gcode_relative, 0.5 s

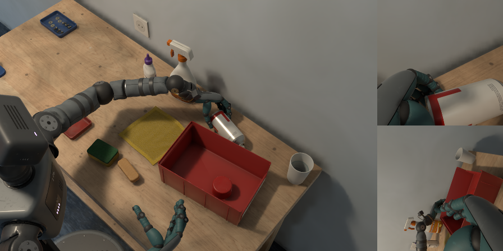R 409 -100 303, -21 97 14, 88 25 -40, 96, tips 15 -12 123, 21 106 124, 4 106 125, -13 107 122, -28 104 102. L 614 343 40, 30 -46 -84, -86 -50 -3, 59, tips 14 -8 124, 21 -82 125, 3 -81 125, -13 -79 121, -28 -83 109. Camera 463 -510 1227, 3 58 -82, 100 -5 0

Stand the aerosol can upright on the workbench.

T2 G91 G1 X-4.1 Y3.2 Z-1.8 A0.0 B0.0 C0.0 S43.7
